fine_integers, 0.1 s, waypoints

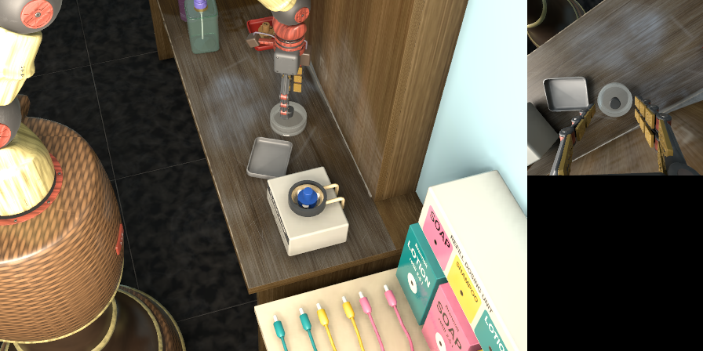R 541 382 84, 1 0 -100, 18 98 0, 80. Base. Camera 529 -766 1319, -3 60 -80, 100 3 -1
54052,38187,8388,2908,31217,41,7989,0,0,0

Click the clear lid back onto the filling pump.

54036,38166,7608,2693,31205,-2,3991,2,15,1
